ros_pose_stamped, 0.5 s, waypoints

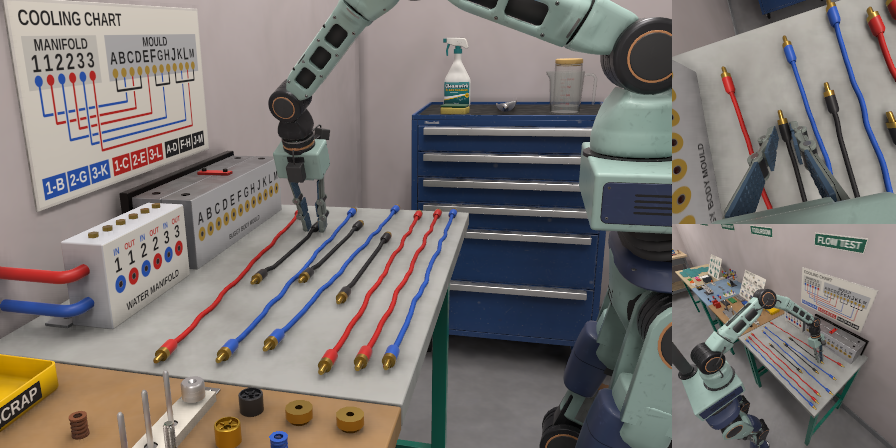R 615 -180 24, -1 -35 -94, -100 2 0, 23. Base. Camera 185 1081 398, 28 -92 -28, -96 -28 -3
pose: {position: {x: 0.6149, y: -0.1798, z: 0.0240}, orientation: {x: 0.689, y: -0.703, z: 0.123, w: 0.129}}
gripper: {position: 0.0232}
base: {forward: 0.0000, left: 0.0000, turn_left: 0.000}

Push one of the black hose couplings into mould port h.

pose: {position: {x: 0.6149, y: -0.1798, z: 0.0220}, orientation: {x: 0.689, y: -0.703, z: 0.121, w: 0.130}}
gripper: {position: 0.0003}
base: {forward: -0.0006, left: 0.0000, turn_left: 0.000}
